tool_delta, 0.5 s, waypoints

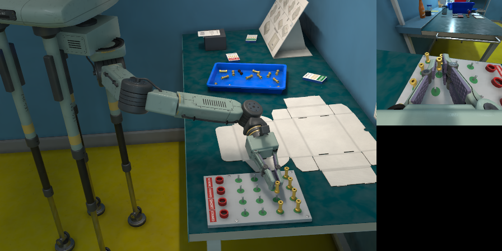R 193 768 921, 18 34 -92, -98 0 -19, 13. Base. Camera 839, -3 53 85, 100 7 0

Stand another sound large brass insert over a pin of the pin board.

R483500506500500500495
